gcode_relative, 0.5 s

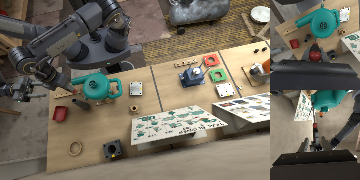R 405 -196 336, 18 98 -7, -98 18 -1, 45. L 426 -76 345, 1 0 -100, 47 88 0, 31. Base. Camera 714 242 888, -36 -3 -93, 19 98 -10

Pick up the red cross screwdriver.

T2 G91 G1 X-1.8 Y3.5 Z-0.1 A0.3 B0.7 C-63.7 S0.0
